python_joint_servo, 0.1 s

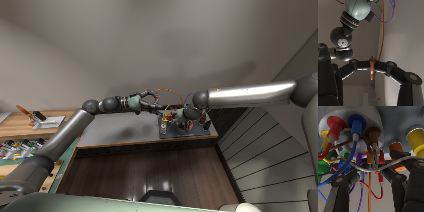R joints 100 29 -118 112 -52 -31 66, 587 -96 948, 53 10 -84, -18 98 0, 1, tips 0 -12 145, 23 44 147, 0 7 146, -23 46 147. L joints 23 43 -22 111 -41 23 -40, 537 46 1147, 24 -97 4, 97 24 4, 4, tips 0 14 128, 23 -88 141, 0 -8 129, -23 -78 145. Torso joints 785. Base. Camera 133 8 1513, 69 6 -72, 8 -100 0
right.servo_j([1.739, 0.514, -2.063, 1.949, -0.914, -0.546, 1.152])
right.gripper.move(0.001)
right.move_thumb(0.000, -0.012, 0.145)
right.move_index(0.023, 0.044, 0.147)
right.move_middle(0.000, 0.007, 0.146)
right.move_ring(-0.023, 0.046, 0.147)
left.servo_j([0.406, 0.746, -0.393, 1.945, -0.717, 0.402, -0.705])
left.gripper.move(0.004)
left.move_thumb(0.000, 0.014, 0.128)
left.move_index(0.023, -0.088, 0.141)
left.move_middle(0.000, -0.008, 0.129)
left.move_ring(-0.023, -0.078, 0.145)
torso.move(0.785)
base.move(0.000, 0.000, 0.000)

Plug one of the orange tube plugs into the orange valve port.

right.servo_j([1.720, 0.512, -2.074, 1.935, -0.896, -0.548, 1.135])
right.gripper.move(0.000)
right.move_thumb(0.000, -0.006, 0.144)
right.move_middle(0.000, 0.006, 0.145)
left.servo_j([0.409, 0.744, -0.395, 1.940, -0.718, 0.403, -0.706])
left.gripper.move(0.000)
left.move_thumb(0.000, -0.001, 0.119)
left.move_index(0.023, -0.089, 0.140)
left.move_middle(0.000, 0.018, 0.106)
